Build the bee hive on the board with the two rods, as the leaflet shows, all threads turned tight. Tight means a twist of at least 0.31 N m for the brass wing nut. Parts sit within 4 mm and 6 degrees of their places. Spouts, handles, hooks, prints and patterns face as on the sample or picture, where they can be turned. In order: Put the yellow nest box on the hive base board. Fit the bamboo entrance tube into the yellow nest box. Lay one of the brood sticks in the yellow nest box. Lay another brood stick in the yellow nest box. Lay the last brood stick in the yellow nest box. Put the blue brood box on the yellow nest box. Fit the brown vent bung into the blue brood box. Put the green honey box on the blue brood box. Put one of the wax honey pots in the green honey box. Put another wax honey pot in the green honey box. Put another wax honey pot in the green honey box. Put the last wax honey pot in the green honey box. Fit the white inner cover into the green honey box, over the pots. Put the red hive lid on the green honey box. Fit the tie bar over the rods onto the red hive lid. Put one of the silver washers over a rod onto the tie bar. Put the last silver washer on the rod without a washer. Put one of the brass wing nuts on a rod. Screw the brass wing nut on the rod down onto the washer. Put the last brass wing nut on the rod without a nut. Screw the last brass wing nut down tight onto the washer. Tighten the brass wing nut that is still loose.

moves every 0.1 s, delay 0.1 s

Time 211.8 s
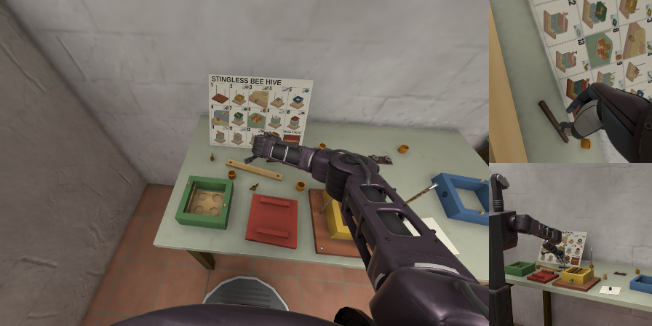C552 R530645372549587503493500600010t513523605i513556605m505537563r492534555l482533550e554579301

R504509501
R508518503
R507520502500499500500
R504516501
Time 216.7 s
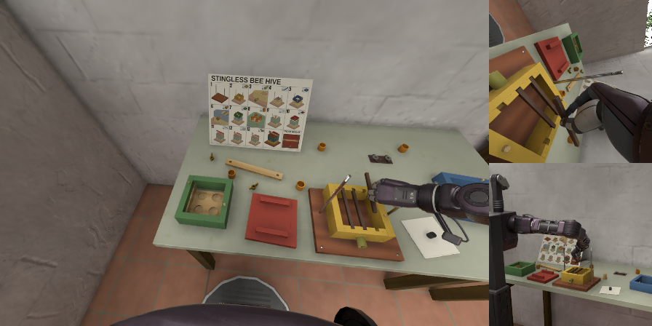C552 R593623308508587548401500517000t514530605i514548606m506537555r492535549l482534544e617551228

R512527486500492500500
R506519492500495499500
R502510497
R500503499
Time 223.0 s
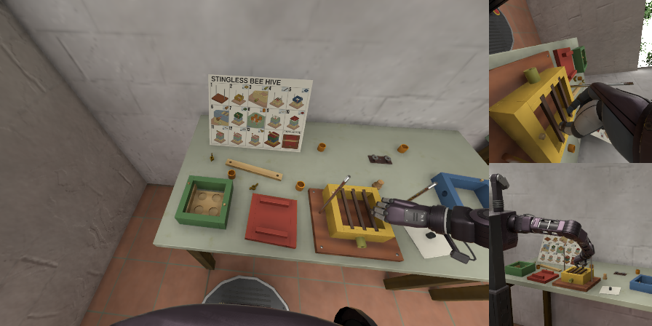C552 R597628303500582557400496506009t513524605i512555606m506536562r492534555l482533550e617551227

Re501500501
hold
R498499500e501500500
hold
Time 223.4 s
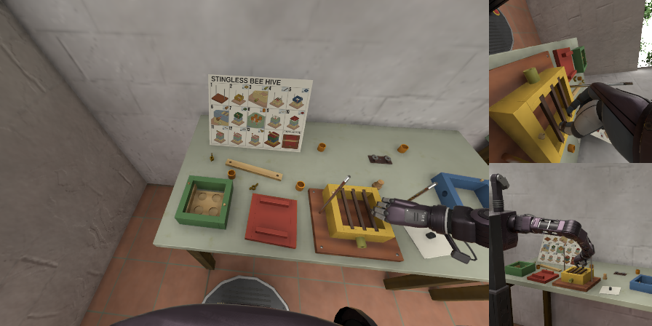C552 R597628303500582557400496506009t513524605i512555606m506536562r492534556l482533550e617551227

hold
hold
Rt500497500i500504501m499500503
Rt500487502i501514502m499502516
Rt500475501i503524501m498519535
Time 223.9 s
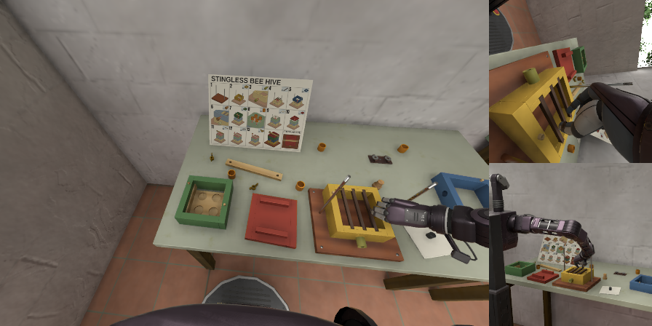C552 R597627303500582557400496506010t513523605i512556606m505536563r492534556l482533550e617551227

Rt500471498i506527498m498540538
Rt500478497i505520497m501550525
Ri505510497m502533507
Rm502518500
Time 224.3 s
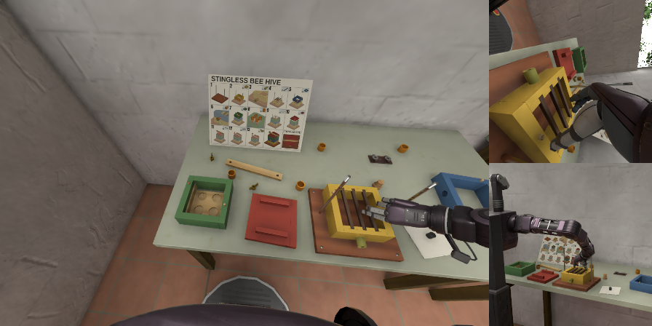C552 R597627303500582557400496506071t513495605i517586605m503572605r492534556l482533550e617551227

hold
hold
R499497499t500501501i500501500m500499500
R498485491t500517501i500490500m500488500
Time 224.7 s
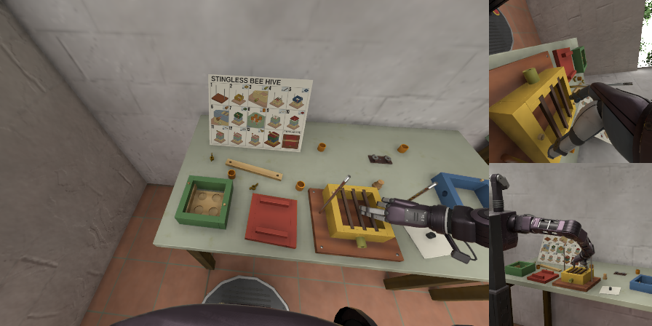C552 R597627303500582557400496506080t513490603i520586605m505590605r492534556l482533550e617551227

R497472482t500516501
R497465476t500510500i500491499m500488500
R497464475t500505500i500491499m500488500
R496464476t500507499i500489500m500488500
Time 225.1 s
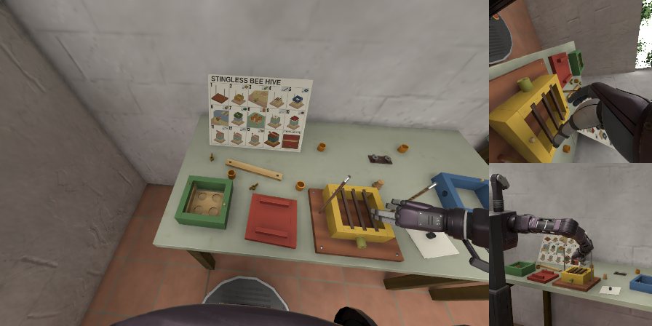C552 R597618297500582557400496506060t512504606i520575605m505577605r492534556l482533550e615547217

R496467479t500502498i500489500m500489500
R497479487t500507499i500495500m500495500
Rt500499500i500499500
Rt501505500i500496500m500496499r500500499l500500499
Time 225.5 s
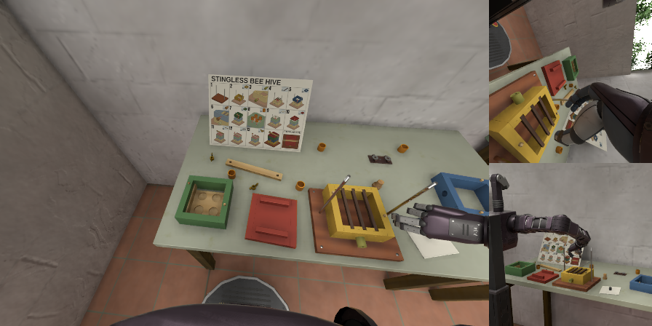C552 R596605288500582557400496506040t512511605i520564605m505564605r492534556l482533550e612541205

R500500502t500504500i500499500m500498500r499500500l501500500
Ri500499500r499500500
Rt500503500i500499500m500499500r500500501 B500499499
Rt500501500i501500500m500501500 B504495494
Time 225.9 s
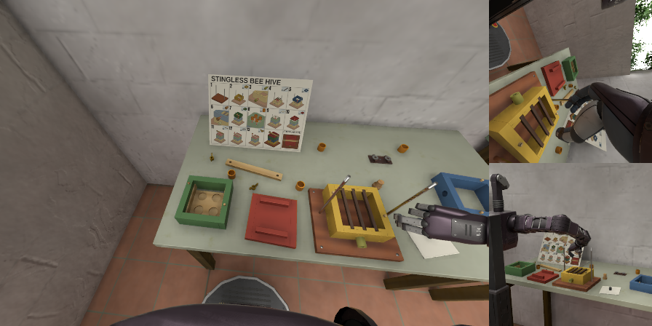C552 R596605288500582557400496506035t513514605i520562605m505562605r491534555l482533550e612541205

Rt500502500i500501500 B512487485
Rt500501500i500501500m500501500 B520478474
B528469464
B534462456
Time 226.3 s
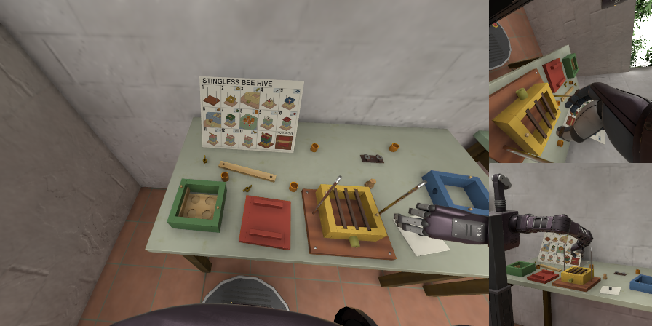C552 R597604289500582557400496506034t513516605i520562605m505563605r492534556l483533550e613542206

B539455449
B541451444
R499500500 B543449441
B543450442
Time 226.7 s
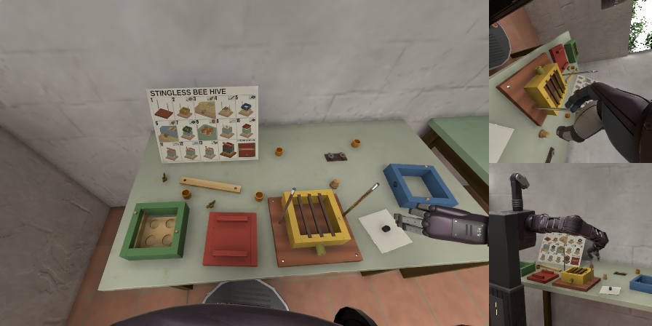C552 R596605288500582557400496506034t513516605i520562605m505563605r492534556l483533550e615541204

B541452444
B538455448
B534460454
B528468463
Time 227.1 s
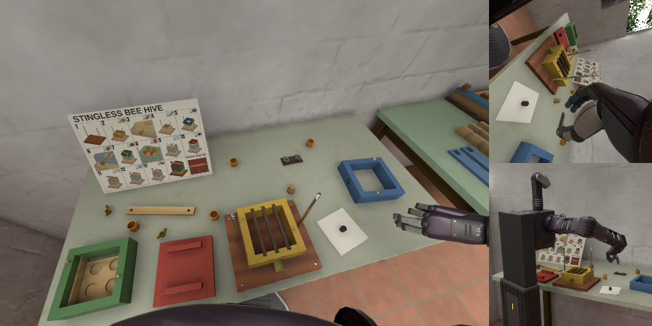C552 R596605288500582557400496506034t513516605i520562605m505563605r492534556l483533550e612541204

B521477472
B513486483
hold
hold
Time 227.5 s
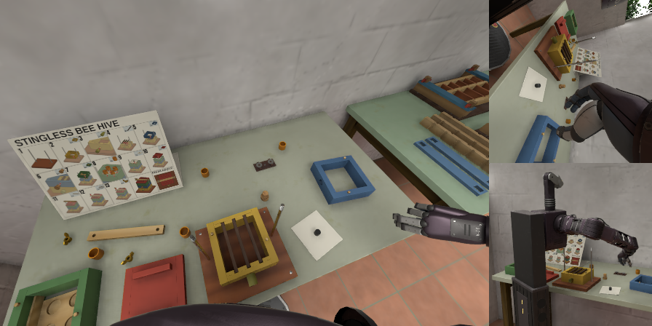C552 R595605288500582557400496506034t513516605i520562605m505563605r492534556l483533550e611541204

R498500499499501500500 B500500500
R501505499494504503500
R505511501488508505500
R504514503485510506500
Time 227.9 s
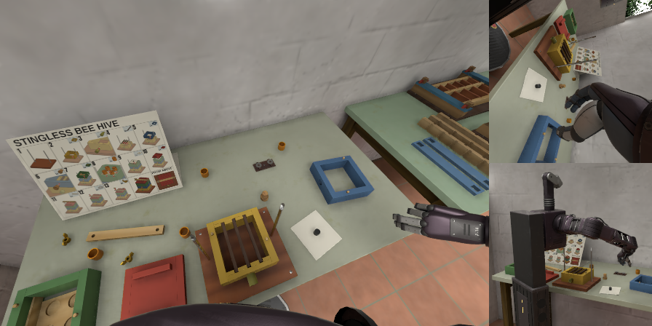C552 R596606288500585552401493510034t513516605i520562605m505563605r492534556l483533550e613541207

R501513503485511506500
R500512504485511505500
R500512505485511505500
R500512506485511505500
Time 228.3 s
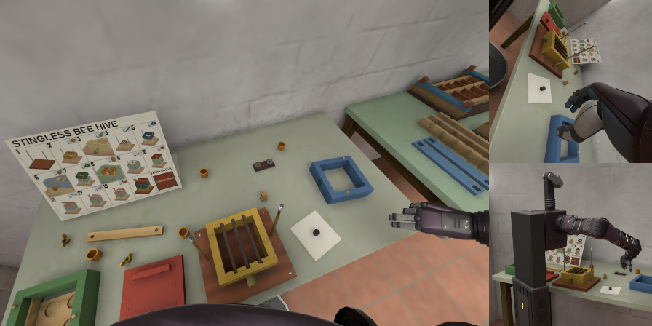C552 R597612289499595532404490528034t513516605i520562605m505563605r492534556l483533550e615542214

R500512506485511505500
R500511507485512504500
R499510507485512503500
R499510507485512502500
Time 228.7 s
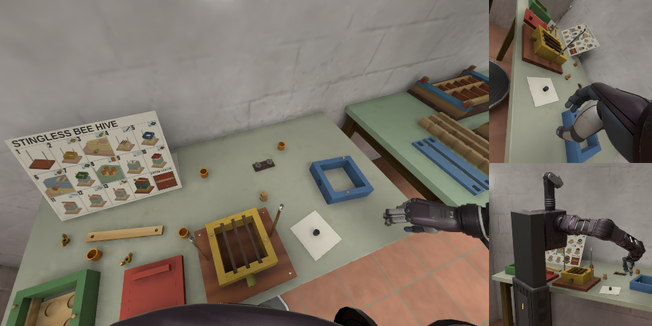C552 R597617290496599514410491543034t513516605i520562605m505563605r492534556l483533550e616544219

R500510508485513502500
R499509508486513502500
R499509508486513501500
R499508509486514500500
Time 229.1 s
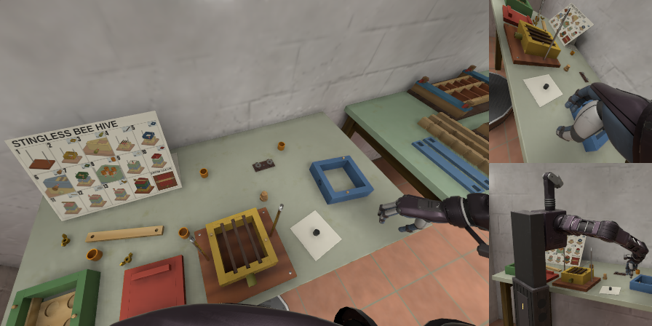C552 R597622293493599491421500561034t513516605i520562605m505563605r492534556l483533550e617548227

R499508509486514500500
R500507510487514500500
R500507511487514499500
R500507511488515498500
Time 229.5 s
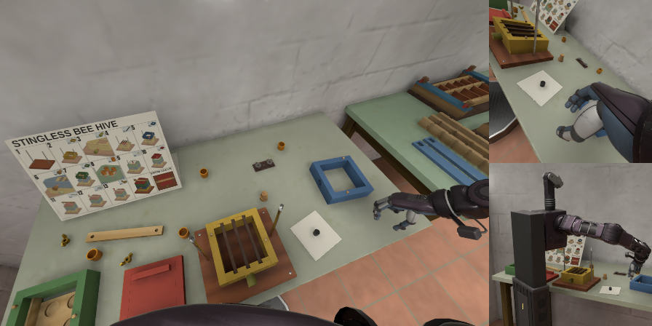C552 R598625296490596475433512573034t513516605i520562605m505563605r492534556l483533550e617551232

R499506511488515498500
R499506511488515498500
R500506512489516497500
R501505513490516496500
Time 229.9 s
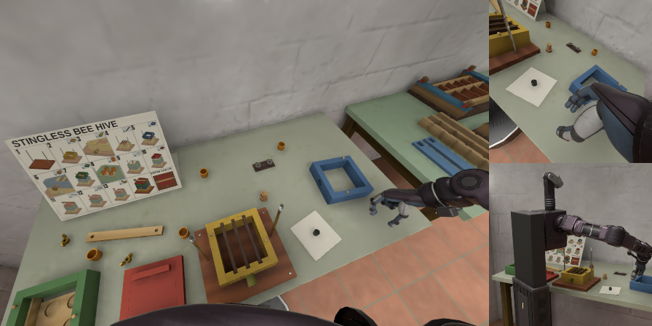C552 R598628300484590459453530583034t513516605i520562605m505563605r492534556l483533550e616556240

R501504513490516496500
R500504514490517496500
R500504514491517495500
R501503514492517494500
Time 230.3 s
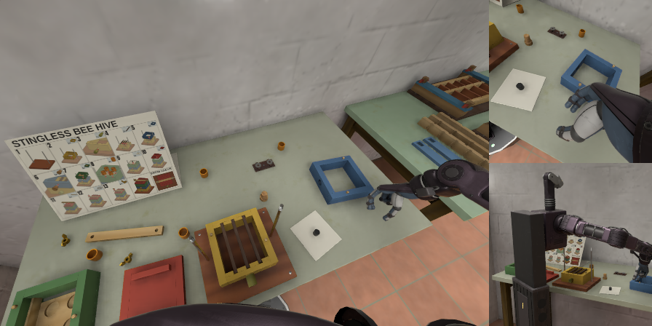C552 R598629305479585452473542586034t513516605i520562605m505563605r492534556l483533550e615558245

R501502514493517494500
R501502515493517494500
R502502516494517494500
R502501516495517494500
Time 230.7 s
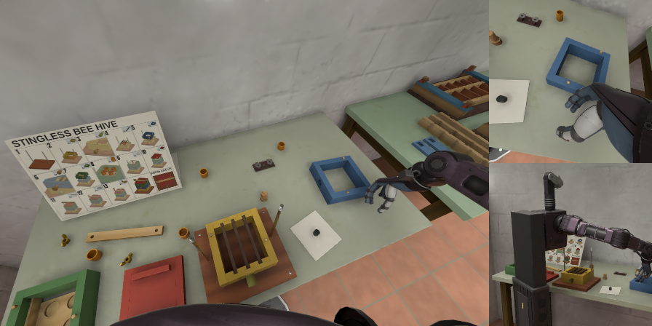C552 R599631311474581448498553585034t513516605i520562605m505563605r492534556l483533550e613561251

R502500516496517493500e495500517
R502500516496517493500
R502499517497518492500
R503498517498518492500
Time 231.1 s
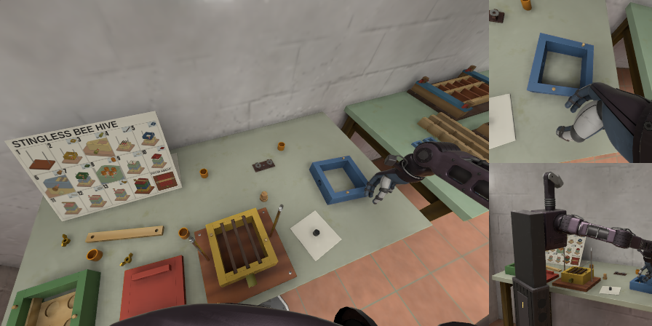C552 R600632319468580450527558577034t513516605i520562605m505563605r492534556l483533550e611562259

R503498518499518492500
R503497518499518492500
R504496518500517492500
R504495518501517492500
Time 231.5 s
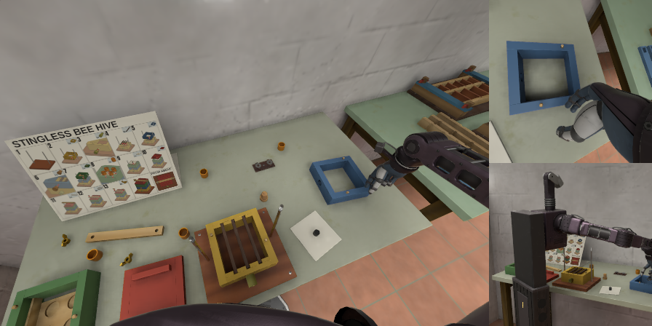C552 R602631327465583458552555565034t513516605i520562605m505563605r492534556l483533550e608562265

R504495519502518492500
R503494519503518492500e493496515
R503493519504517491500e493493516
R504491519505517491500e493492515
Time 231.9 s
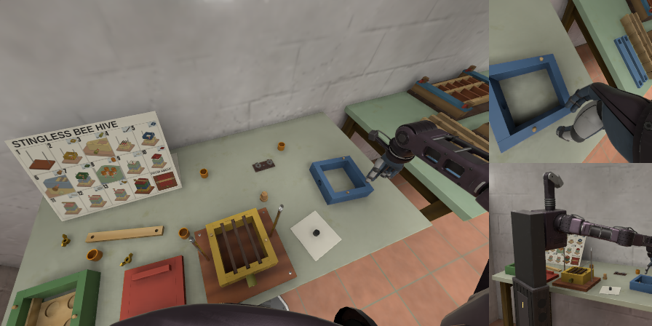C552 R604629335465589469573546550034t513516605i520562605m505563605r492534556l483533550e605561272

R504490518505517492500e493492513
R504490519506516492500e492492514
R504490519506515492500e491494514
R503496516506514493500
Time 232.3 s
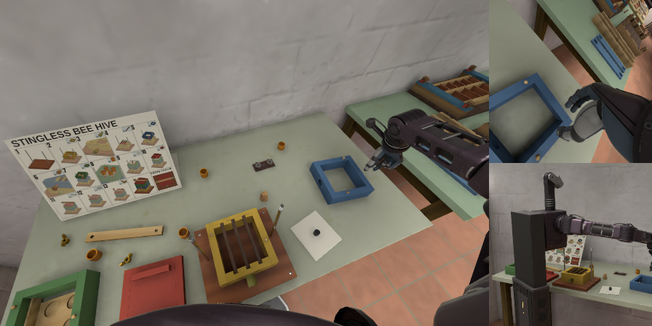C552 R606625344470594484588533534034t513516605i520562605m505563605r492534556l483533550e601557277

R502504513505512494500
R501514508503508496500
R500520505502504497500
R500522502
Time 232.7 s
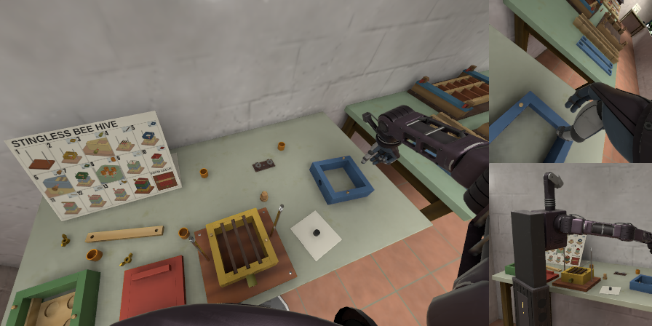C552 R608627349475597493594526522034t513516605i520562605m505563605r492534556l483533550e598559281

R500519500501501499500
R499511499
R499504499
hold
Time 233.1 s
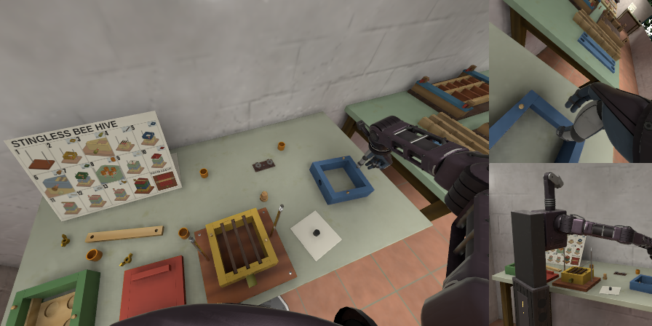C552 R608635350477597495595524521034t513516605i520562605m505563605r492534556l483533550e596563282

R499500499
hold
hold
hold
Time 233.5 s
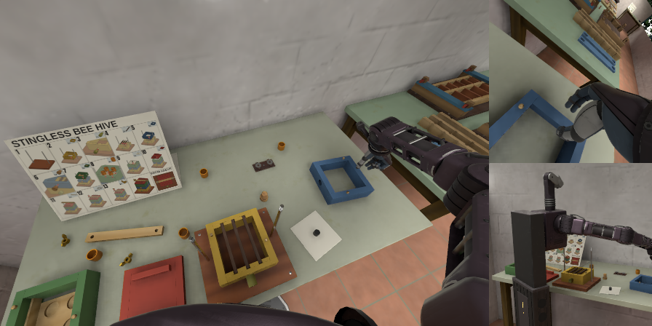C552 R608635350477597495595524521034t513516605i520562605m505563605r492534556l483533550e596564283

hold
hold
R498498498
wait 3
R500513499
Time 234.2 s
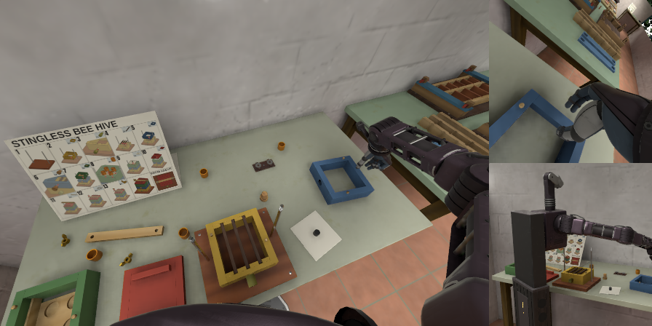C552 R608635350477597495595524521034t513516605i520562605m505563605r492534556l483533550e596563282

R500526499
R499527499
R499520499500500500500
R499516499
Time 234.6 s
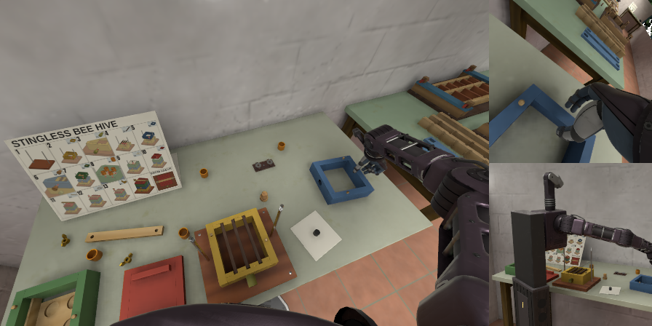C552 R608644350477597495595524521034t513516605i520562605m505563605r492534556l483533550e592569284

R499513499
R499508499
hold
hold
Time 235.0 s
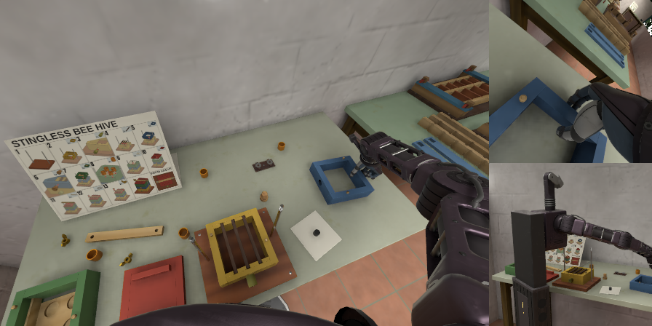C552 R608649350476597495595524521034t513516605i520562605m505563605r492534556l483533550e590572285

hold
Rt500506500i500494500m500494500
Rt500512500i500488500m500488500
Rt500512500i500488500m500488500
Rt500506498i499497499m500498499r500500499
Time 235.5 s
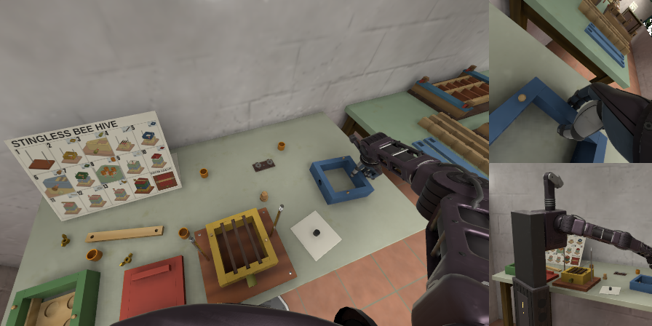C552 R608649350476597495595524521023t513521605i520557606m505557605r492534556l483533550e590572285

Rt501513495i499496498m500497497r500500498l500500498
Rt502523491i498492496m499493495r500500497
R499497500t503522491i498489496m499490495
R499488500500499501500t503522492i498487496m499488496r500500498l501500498
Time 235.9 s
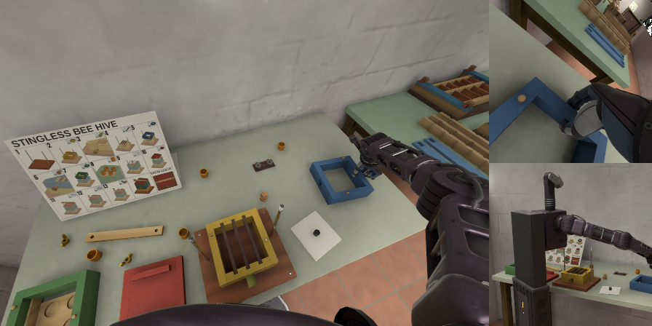C552 R608649350477597495595524521017t513526604i520555605m505555605r492534554l482533549e590572285

R498477499500499502500m500489496r500500498
R494466496499497502500i499488496r500500498l501500498e516478492
R489459495499494502500t502523491r500500498l500500498e518474490
R482455493500490501500e520474485
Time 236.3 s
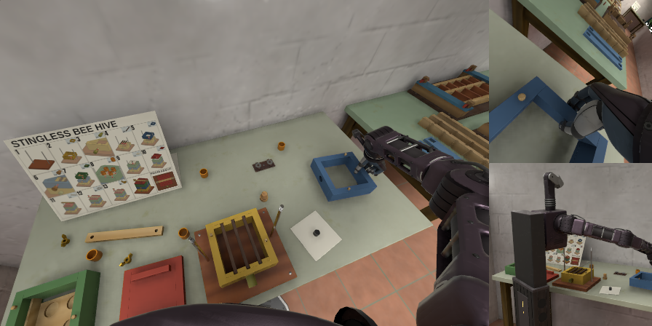C552 R607639349475597493594526524016t513525604i520554605m505554604r492533551l483533546e596564281

R477454491500487501500r500500498l500500498e519476483
R473452489500485501500e516473485
R470450488500483501500e513467487
R469451488499482501500r500501499l500501499
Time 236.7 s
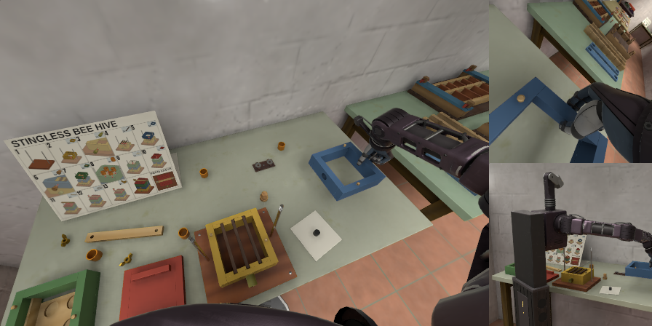C552 R598620346476597489587526541016t513525604i520554605m505554604r492533549l482533544e603552275

R469451488499482501500
R469452487499482500500e503462491
R469451488500482501500r499501499l500501499e498448494
R469451487499482501500e497454492
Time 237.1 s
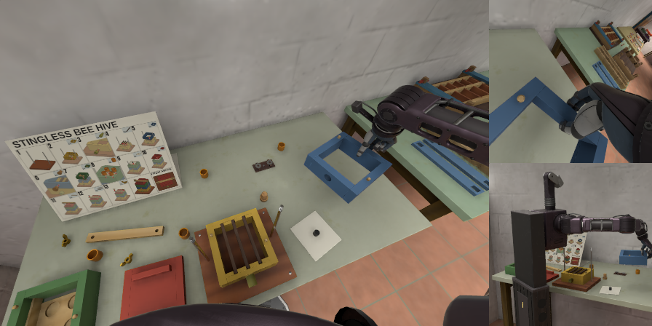C552 R587604341480597484576526560016t513525604i520554605m505554604r492534549l482534544e605544272

R467453487499482501500e496465492
R464461486499482500500e495472495
R460470484499483500500r500501499l500501500e493474497
R455480482499483500500e492479500
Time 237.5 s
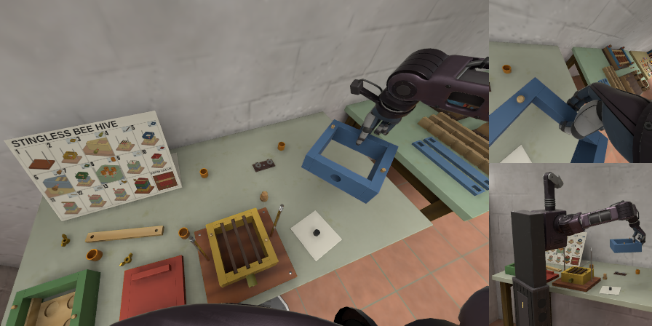C552 R572584335485597479556526579016t513525604i520554605m505554604r491535548l482535543e603524269

R450488480499482501500e491485504
R448495479499482501500e489489509
R446498479500482501500
R445499479500483500500
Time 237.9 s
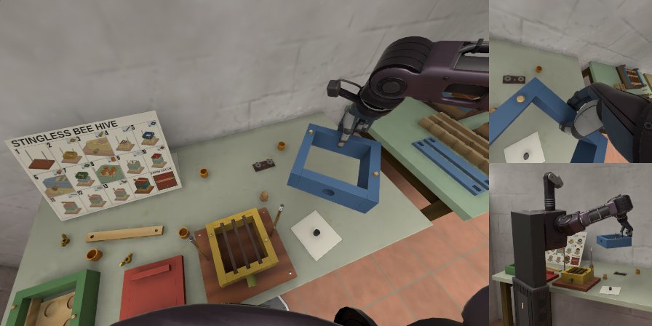C552 R552579326491597475535526590016t513525604i520554605m505554604r491536547l482535543e598518272

R445499478499483500500
R445499478499482501500
R445499478499482501500e474487520
R446499478499482501500e468486521
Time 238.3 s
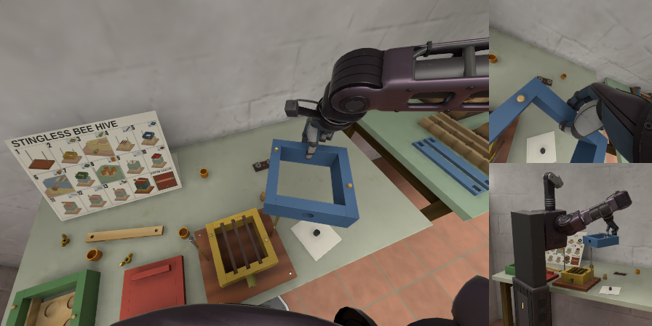C552 R533579319497597474514526596016t513525604i520554605m505554604r491536547l482535543e591515279

R445499478499481500500
R445500478499481500500t501523491r500501500
R446500478499482501500
R451499480499484501500
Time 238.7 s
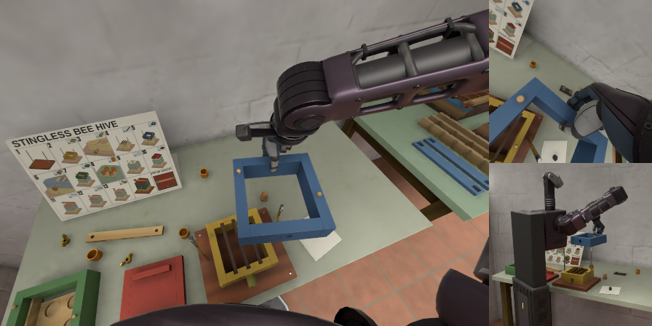C552 R508580308505596474485526595016t512525604i520554605m505554604r491536547l482535543e572509290

R457499482500486501500e464494512
R466499486500490501500
R476499490500495500500
R487499494499498500500
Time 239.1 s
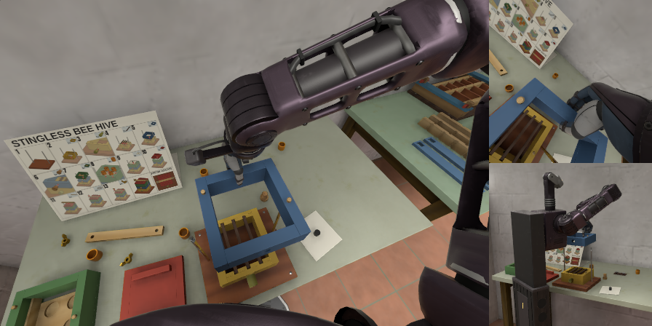C552 R494579302509597475469526591016t512525604i520554605m505554604r491536547l482535543e562507294

R494499497
hold
hold
hold
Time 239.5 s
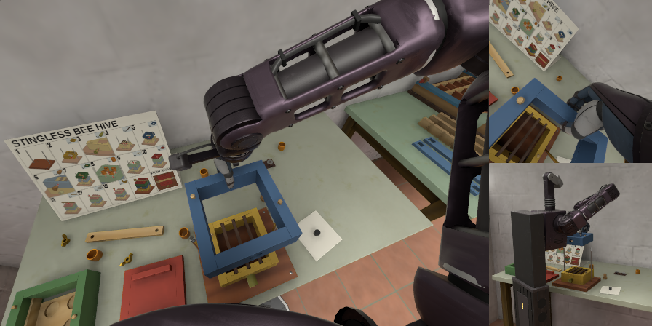C552 R490579301509596475467527591016t512525604i520554605m505554604r491536547l482535543e558507295

hold
hold
R499501500
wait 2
R499499499
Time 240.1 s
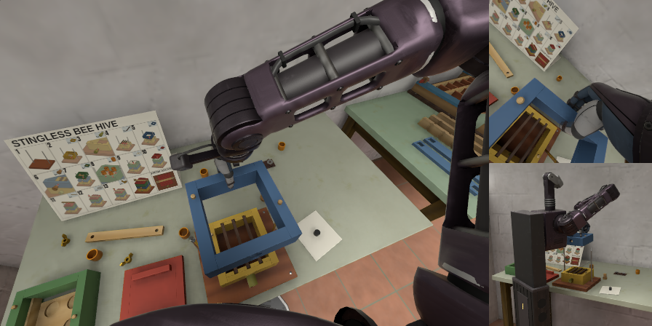C552 R491580301509596475467527591016t512525604i520554605m505554604r491536547l482535543e558507295

hold
R499501499
R499509500
R499519501499501500500
R499527501499502500500t503524491m499490497
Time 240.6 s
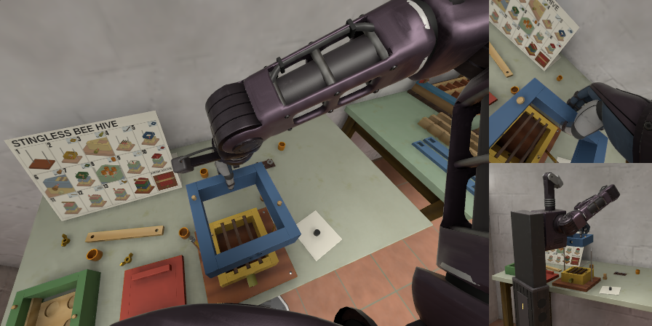C552 R491584301509596475468527591016t512525604i520554605m505554604r491536547l482535543e558510297

R499531500
R499534499
R499535499500500499500e489520512
R499535499e489521511
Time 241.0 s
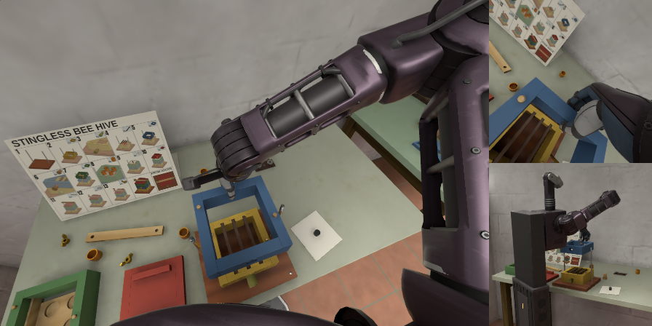C552 R491598301509596474469527591016t512525604i520554605m504554605r491536547l482535543e554518301

R499536499e491525511
R499536499e495532511
R499535499e500540511
R499534499
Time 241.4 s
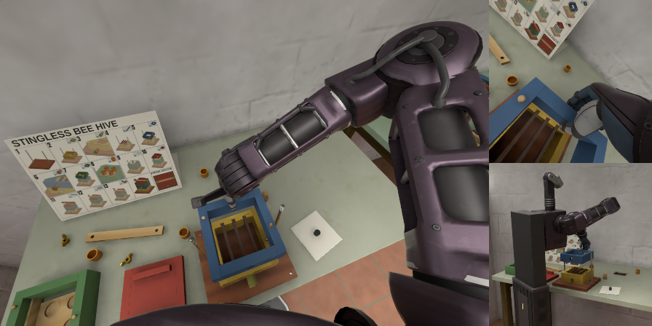C552 R490613301509596474469527591016t512525604i520554605m504554605r491536547l482535543e552532306

R499532499
R499526499
R499518499
R500510499
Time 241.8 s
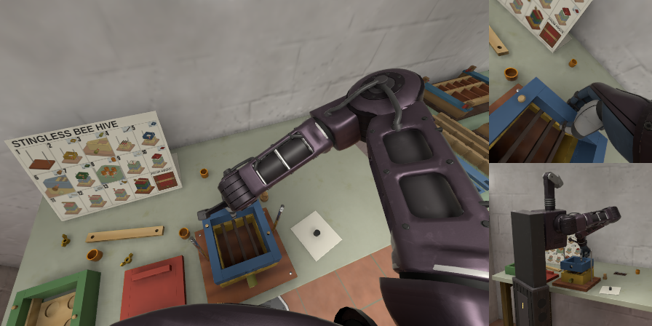C552 R490624301509596475469527591016t512525604i520554605m504554605r491536547l482535543e551541308

R500504499
hold
hold
hold
